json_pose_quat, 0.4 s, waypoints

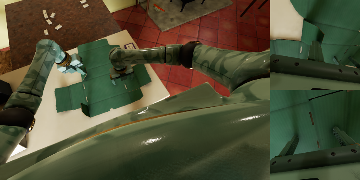R 424 -76 15, 1 0 -100, -3 -100 0, 100. L 533 124 62, 0 -25 -97, -4 -97 25, 0. Base. Camera 98 -22 628, 36 -14 -92, -38 -93 0
{"right": {"position": [0.424, -0.076, 0.015], "rotation": [0.000, -1.000, 0.016, -0.005], "gripper": 0.100}, "left": {"position": [0.533, 0.124, 0.062], "rotation": [0.126, 0.992, -0.019, 0.003], "gripper": 0.000}, "base": [0.000, 0.000, 0.000]}

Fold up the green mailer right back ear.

{"right": {"position": [0.440, -0.093, 0.037], "rotation": [-0.004, -1.000, 0.016, 0.001], "gripper": 0.069}, "left": {"position": [0.467, 0.134, 0.088], "rotation": [0.062, 0.998, -0.019, 0.001], "gripper": 0.064}, "base": [0.000, 0.000, 0.001]}
